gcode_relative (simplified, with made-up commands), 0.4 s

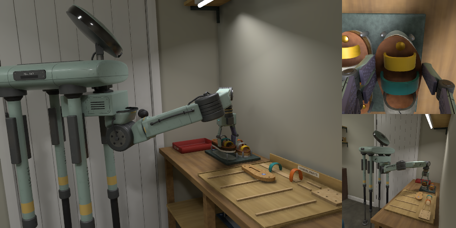R 647 339 891, 0 0 -100, -90 -44 0, 69. Base. Camera 590 -1091 1259, -15 98 -15, 99 14 -6

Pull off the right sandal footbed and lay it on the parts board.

G91 G1 X-50.8 Y50.7 Z15.3 A-0.2 B-0.1 C1.5 S54.9
